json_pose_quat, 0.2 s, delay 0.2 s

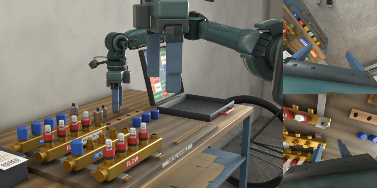R 487 -411 143, 0 0 -100, -33 -94 0, 50. L 504 230 362, 0 0 -100, 0 100 0, 110. Base. Camera 660 817 480, -20 -95 -24, -98 20 0
{"right": {"position": [0.487, -0.411, 0.143], "rotation": [0.000, -0.986, 0.167, -0.002], "gripper": 0.050}, "left": {"position": [0.504, 0.230, 0.362], "rotation": [0.000, -0.001, 1.000, -0.001], "gripper": 0.110}, "base": [0.000, 0.000, 0.000]}

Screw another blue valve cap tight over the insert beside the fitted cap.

{"right": {"position": [0.431, -0.498, 0.127], "rotation": [-0.002, -0.988, -0.153, 0.001]}}
